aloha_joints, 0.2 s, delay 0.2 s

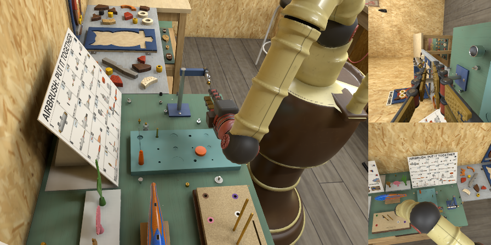R joints -47 33 31 88 -43 95 67, 430 156 162, 3 -97 -26, -8 25 -96, 13. Torso joints 255. Base. Camera 634 854 713, -13 -72 -68, -99 9 10
[-0.824, 0.580, 0.540, 1.538, -0.748, 1.660, 1.171, 0.10, 0.255, 0.000, 0.000, 0.000]

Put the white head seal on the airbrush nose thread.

[-0.814, 0.682, 0.558, 1.517, -0.849, 1.821, 1.179, 0.07, 0.255, 0.000, 0.000, 0.000]
